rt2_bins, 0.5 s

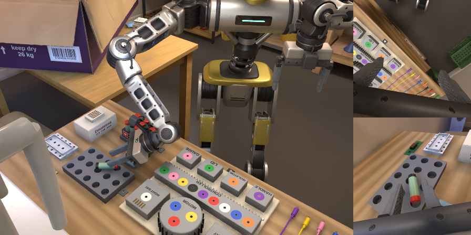R 460 -427 69, 8 -86 -50, -100 -10 0, 36. L 392 99 322, 0 0 -100, 0 100 0, 110. Base. Camera 1165 -178 797, -79 -5 -62, -8 100 1

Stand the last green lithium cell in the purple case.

0 128 128 117 128 128 128 178 128 128 128 128 128 128 0 128 128 128
